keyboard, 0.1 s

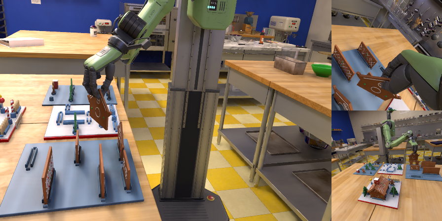R -176 265 775, -7 100 0, -77 -5 -63, 1, tips 14 38 124, 24 54 125, 5 54 125, -10 43 56. Base. Camera 471, 3 36 93, 100 -8 0

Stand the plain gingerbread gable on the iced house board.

> f1 x1 B 0 0 -2.9
